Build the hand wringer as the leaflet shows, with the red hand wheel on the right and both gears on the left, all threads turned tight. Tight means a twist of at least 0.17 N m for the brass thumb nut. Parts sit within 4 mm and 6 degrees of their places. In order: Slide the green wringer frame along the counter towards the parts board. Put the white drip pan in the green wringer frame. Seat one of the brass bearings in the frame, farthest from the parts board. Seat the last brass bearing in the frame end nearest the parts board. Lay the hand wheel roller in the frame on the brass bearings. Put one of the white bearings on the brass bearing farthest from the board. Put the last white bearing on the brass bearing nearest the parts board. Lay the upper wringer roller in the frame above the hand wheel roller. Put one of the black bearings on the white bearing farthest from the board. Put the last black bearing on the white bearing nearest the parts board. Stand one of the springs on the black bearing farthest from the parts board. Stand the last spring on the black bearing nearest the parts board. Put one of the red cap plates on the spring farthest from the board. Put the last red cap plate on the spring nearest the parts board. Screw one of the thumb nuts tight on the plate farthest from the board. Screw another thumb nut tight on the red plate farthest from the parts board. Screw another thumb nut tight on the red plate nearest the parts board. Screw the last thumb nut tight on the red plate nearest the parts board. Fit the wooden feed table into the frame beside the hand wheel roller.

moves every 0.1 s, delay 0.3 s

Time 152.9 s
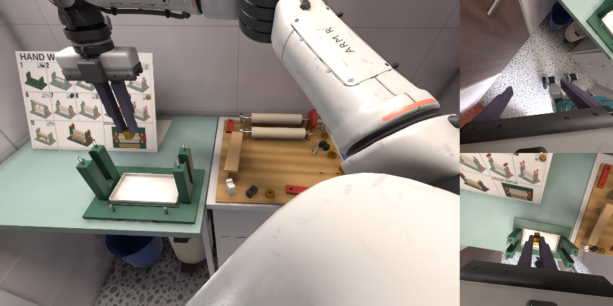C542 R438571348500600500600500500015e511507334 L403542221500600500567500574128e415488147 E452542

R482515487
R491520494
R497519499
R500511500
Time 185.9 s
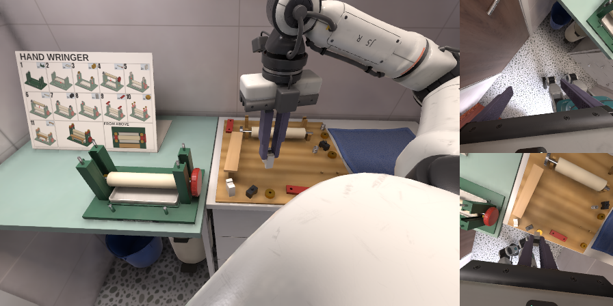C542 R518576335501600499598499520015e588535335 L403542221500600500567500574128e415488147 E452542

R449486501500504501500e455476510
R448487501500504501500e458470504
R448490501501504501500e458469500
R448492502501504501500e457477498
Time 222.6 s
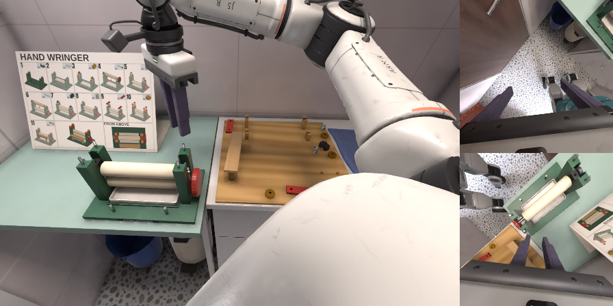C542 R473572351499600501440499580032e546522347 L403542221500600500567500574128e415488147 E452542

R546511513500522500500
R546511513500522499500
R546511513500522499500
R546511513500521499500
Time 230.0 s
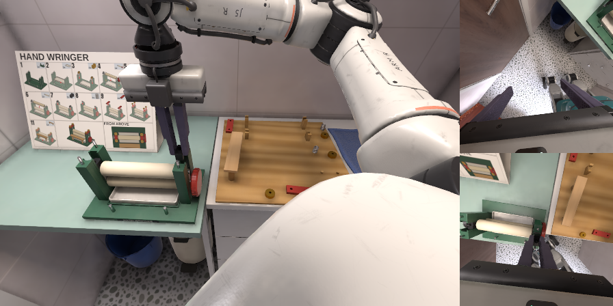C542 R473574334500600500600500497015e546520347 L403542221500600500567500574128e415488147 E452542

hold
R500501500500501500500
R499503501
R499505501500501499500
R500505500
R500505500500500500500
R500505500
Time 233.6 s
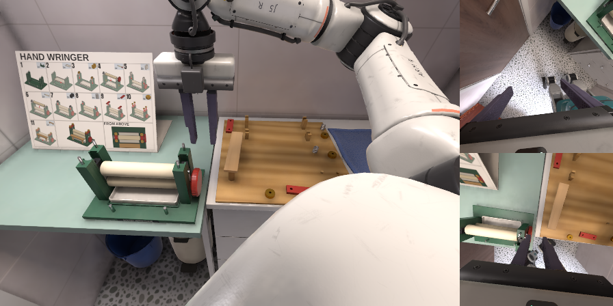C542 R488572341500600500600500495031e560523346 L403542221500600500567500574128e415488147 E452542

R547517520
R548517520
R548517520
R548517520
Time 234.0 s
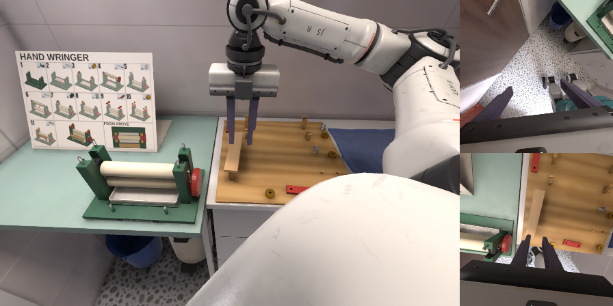C542 R511581351500600500600500495031e585533337 L403542221500600500567500574128e415488147 E452542

R547517520
R547517521e523513476
R547517521e520512477
R547517520e517509479
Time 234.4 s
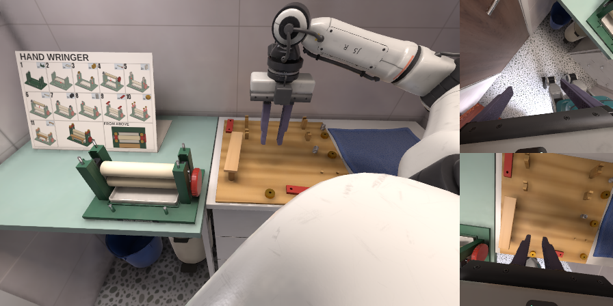C542 R529587359500600499600500496031e596538329 L403542221500600500567500574128e415488147 E452542

R547517520e514507481
R544516519
R538514517
R527512511
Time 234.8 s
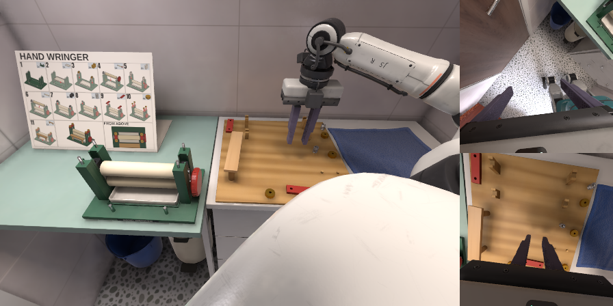C542 R550595368500600499600500496031e605542319 L403542221500600500567500574128e415488147 E452542

R515510506
R506506503
hold
hold
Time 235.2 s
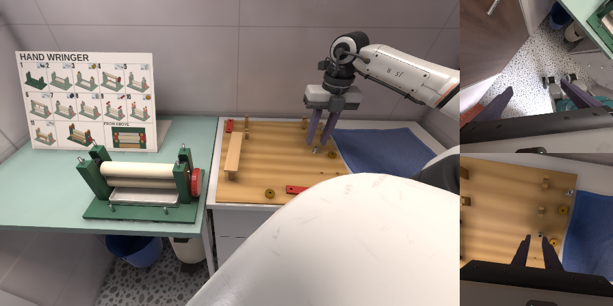C542 R566601375500600499600500495031e609544314 L403542221500600500567500574128e415488147 E452542

hold
hold
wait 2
R500505500
R500511501
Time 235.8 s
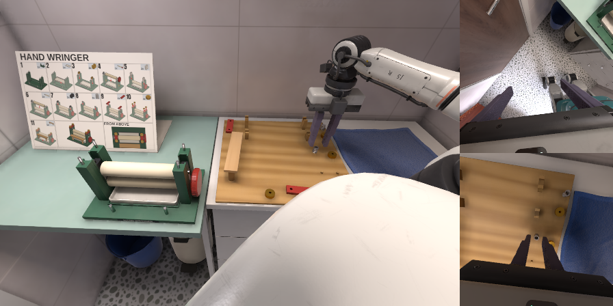C542 R568603375500600500600500496031e609544314 L403542221500600500567500574128e415488147 E452542

R501511501
R500508500
R500504500501500500500
hold
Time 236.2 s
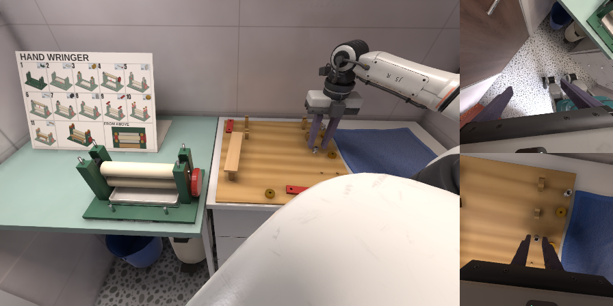C542 R568606376500600499600500495031e609544314 L403542221500600500567500574128e415488147 E452542

hold
R500500500500500500475
hold
hold
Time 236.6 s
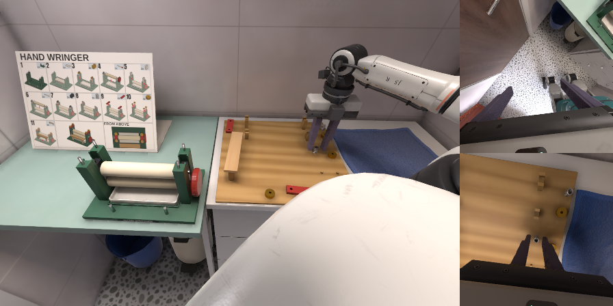C542 R568607376500600500600500495031e609544313 L403542221500600500567500574128e415488147 E452542

hold
hold
hold
hold
hold
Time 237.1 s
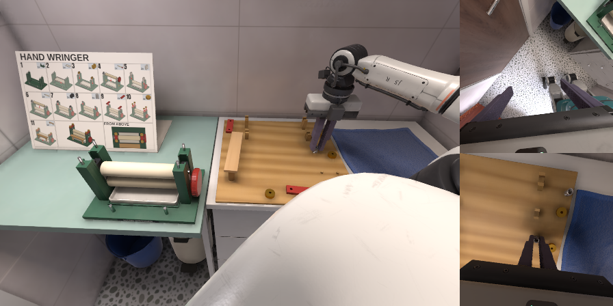C542 R568607376500600500600500495014e609544313 L403542221500600500567500574128e415488147 E452542

R499490500
R498479500e499503501
R491468498e496502506
R483463496
R469467492
R457476489
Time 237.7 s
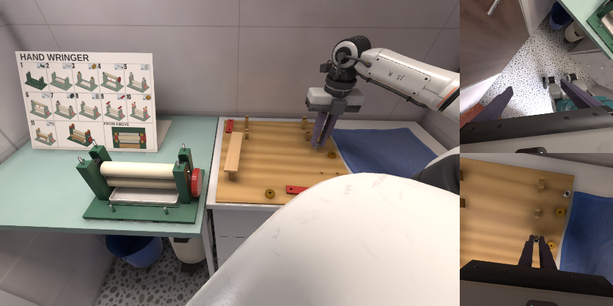C542 R567601375500600501600500495014e609544313 L403542221500600500567500574128e415488147 E452542

R451485487
R448490486
R447492486
R447493486
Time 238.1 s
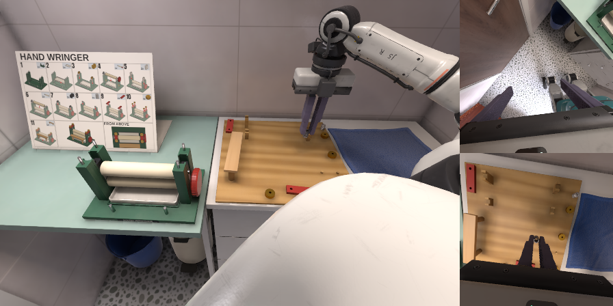C542 R552588372501600501600499495014e605542320 L403542221500600500567500574128e415488147 E452542

R447493486
R447492486
R448492487e465486522
R448493486e464484520
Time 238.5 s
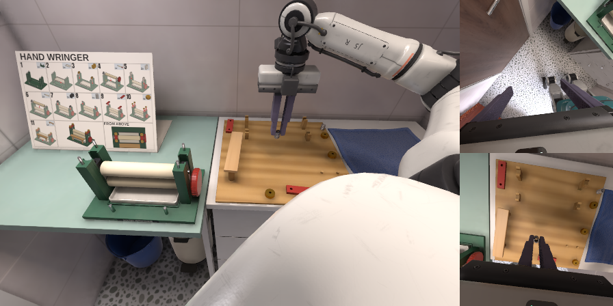C542 R529585365501600500600499495014e595537330 L403542221500600500567500574128e415488147 E452542

R447492487
R447492487
R448492486
R448493486
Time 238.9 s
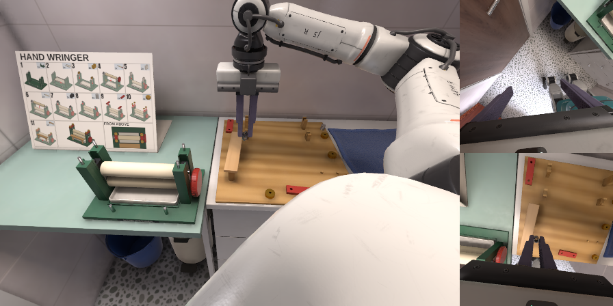C542 R506582359501600500600499495014e579531340 L403542221500600500567500574128e415488147 E452542

R447493486
R447492486
R448492487
R448493487
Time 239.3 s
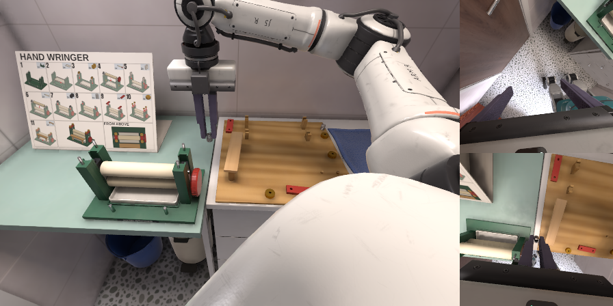C542 R484578353501600500600499495014e559526346 L403542221500600500567500574128e415488147 E452542

R448493486e451490493
R447492486e451488488
R447492487
R447493487
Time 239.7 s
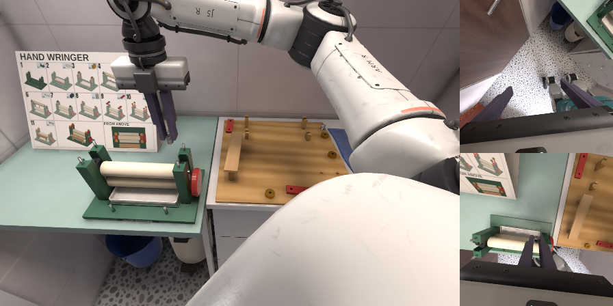C542 R461575347501600500600499495014e537522347 L403542221500600500567500574128e415488147 E452542

R448492487
R450493487
R458496489
R468501492
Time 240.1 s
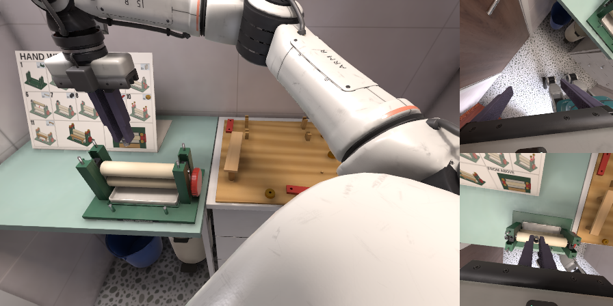C542 R438572341501600500600499495014e514517339 L403542221500600500567500574128e415488147 E452542

R482508497
R492513500
R498509501500500501500
hold
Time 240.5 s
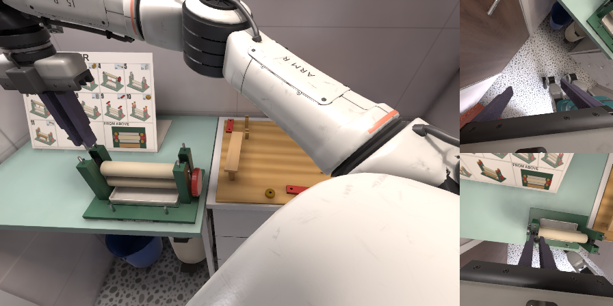C542 R421571336501600500600499496014e495517327 L403542221500600500567500574128e415488148 E452542

hold
hold
hold
hold
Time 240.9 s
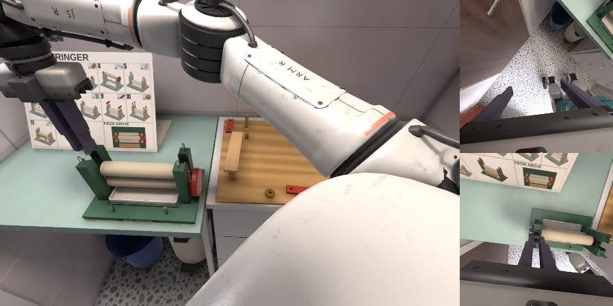C542 R420574336500600500600500496014e494519327 L403542221500600500567500574128e415488147 E452542

R500500500
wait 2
R500504499
R500508499
R500510500
R500510500
R500508500
R500506500
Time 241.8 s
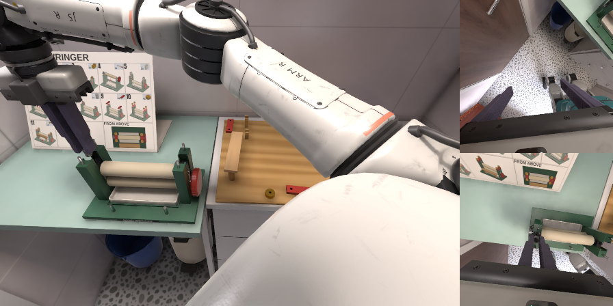C542 R420576336500600500600500495014e494520327 L403542221500600500567500574128e415488147 E452542

hold
hold
hold
R500500500500500500510
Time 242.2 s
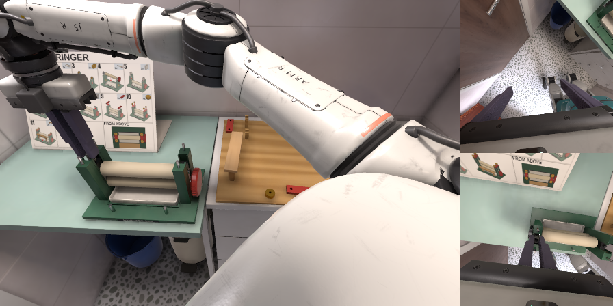C542 R420579336500600500600500495014e494521328 L403542221500600500567500574128e415488147 E452542

hold
hold
hold
hold
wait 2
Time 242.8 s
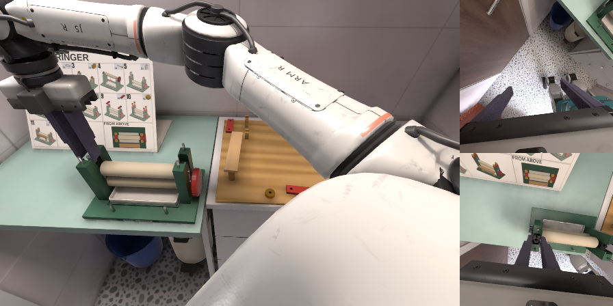C542 R420579336500600500600500495024e494521328 L403542221500600500567500574128e415488147 E452542

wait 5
R500491500
R501482501500500500506
R507479503500501500500
R516484506500503500500
R529494512500505500500
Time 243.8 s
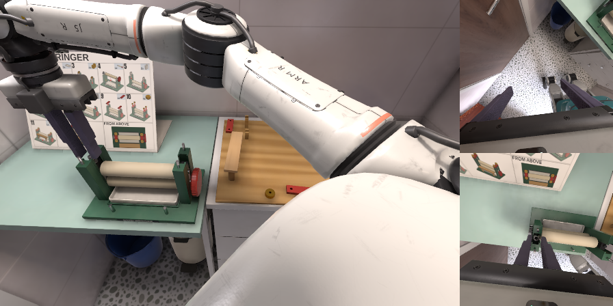C542 R420578336500600500600500495024e494521328 L403542221500600500567500574128e415488147 E452542

R539503517500507500500
R546507521499509500500
R550508522499509500500
R551509522500509499500
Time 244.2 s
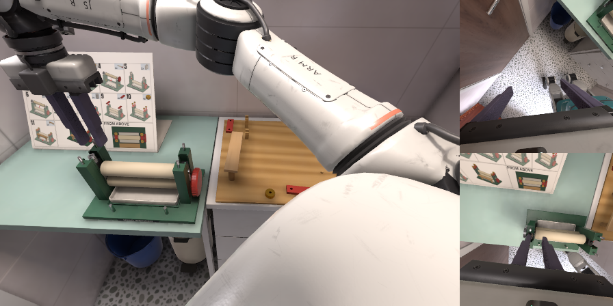C542 R427572339500600501600500491030e501517332 L403542221500600500567500574128e415488148 E452542

R551509521500509499500
R550509521499509499500
R551509522499510499500
R551509522500510499500
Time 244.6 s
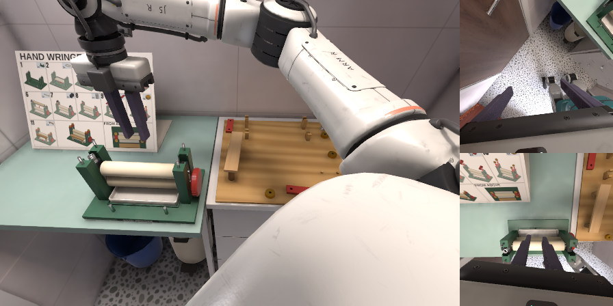C542 R448575348499600501598501478030e522520343 L403542221500600500567500574128e415488147 E452542

R550509521500509499500
R550508521499509499500e544506498
R550509521499509499500e544506495
R550508522500509500500
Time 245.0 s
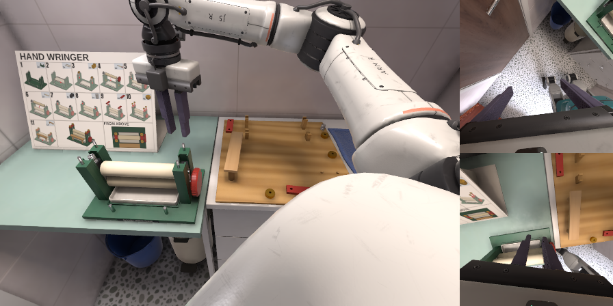C542 R470579358499600500593501464030e544523347 L403542221500600500567500574128e415488147 E452542

R550509522500509500500
R550508522500509499500
R550508521500509499500
R550509521500509499500
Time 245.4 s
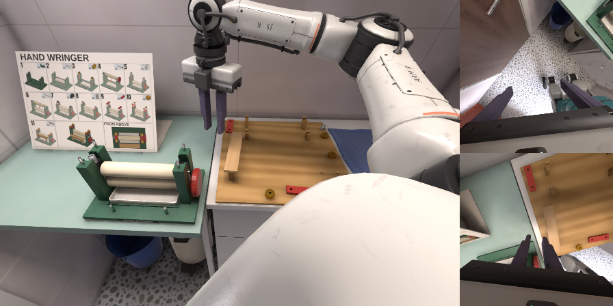C542 R492583367499600500588501452030e563527346 L403542221500600500567500574128e415488147 E452542

R551509521500509499500
R551509522500509499500
R550508522500510500500
R550508522501510500500
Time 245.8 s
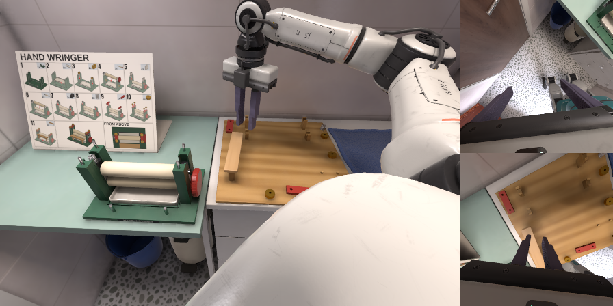C542 R513587377500600500580500440030e578532341 L403542221500600500567500574128e415488147 E452542

R550508521501509500500
R550509521500509499500
R550509522500509499500
R550509522501509499500
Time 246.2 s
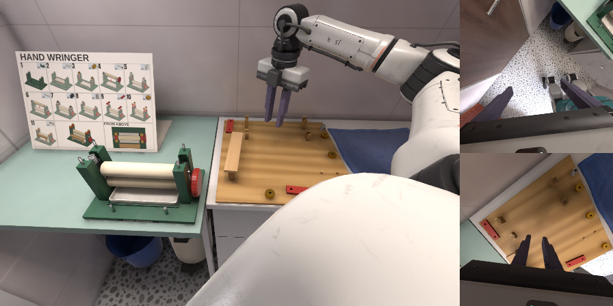C542 R536590386499600500571500429030e589536335 L403542221500600500567500574128e415488147 E452542

R550508522501509499500
R550508521500509500500
R548508521500509500500
R542509519501508499500
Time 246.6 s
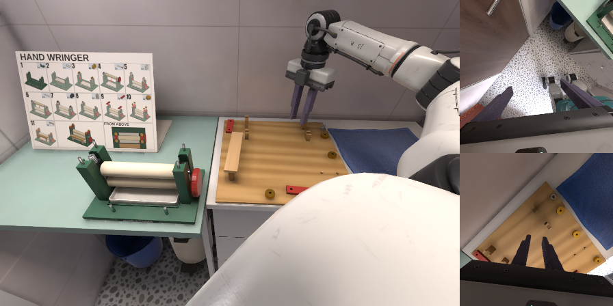C542 R557594396500600500560500420030e594537331 L403542221500600500567500574128e415488147 E452542

R533510515501506499500
R520513509501504499500
R508514504
R502510502
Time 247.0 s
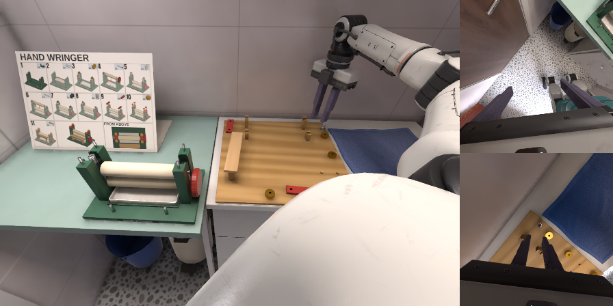C542 R578598405499600499549500413030e593537332 L403542221500600500567500574128e415488147 E452542

hold
hold
hold
hold
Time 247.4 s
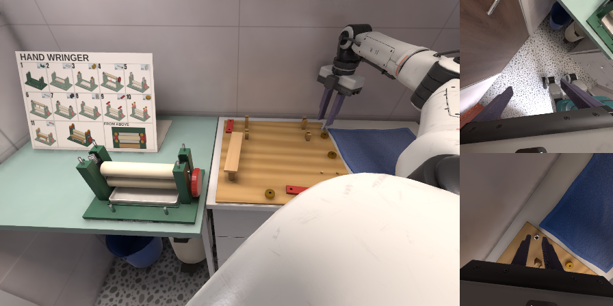C542 R583603407500600500546500411030e592537333 L403542221500600500567500574128e415488147 E452542

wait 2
R501506499
R501511499
R501511499
R499508500
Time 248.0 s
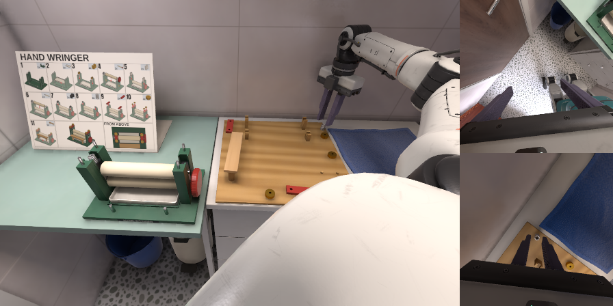C542 R583603407500600500546500411030e592537333 L403542221500600500567500574128e415488147 E452542

R500504500
hold
hold
R500500500500500500476
